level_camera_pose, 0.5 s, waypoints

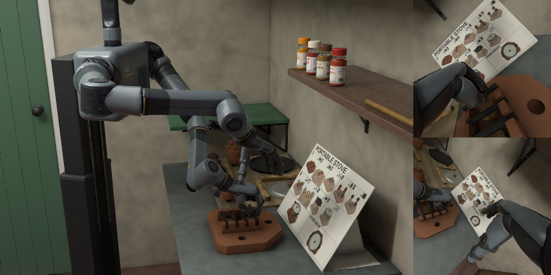R 130 530 1296, 0 100 0, 80 0 61, 96, tips 17 -13 122, 29 106 123, 6 107 125, -18 107 121. L 141 758 1508, 28 96 6, -95 28 -11, 5, tips 17 -36 123, 24 -57 124, 6 -57 125, -14 -42 57. Base. Camera 845, -1 31 95, 100 3 0
R532632574500600500580500561096t500500500i500500500m500500500r500500500 L535690627528596506405528489005t500500500i500500500m500500500r500500500 B500500500

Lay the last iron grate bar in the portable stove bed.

R532633574 L535691627515599504402515488000t503486495i499507497m500507497r500499500
